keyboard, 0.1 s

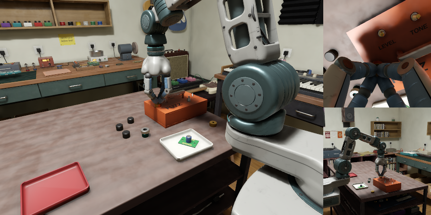R -22 249 648, 0 100 0, 80 0 -60, 6, tips 0 -13 156, 12 0 156, 0 12 156, -12 0 156. Base. Camera 1222, -1 41 91, 100 3 0

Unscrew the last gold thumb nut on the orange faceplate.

> f6 x3
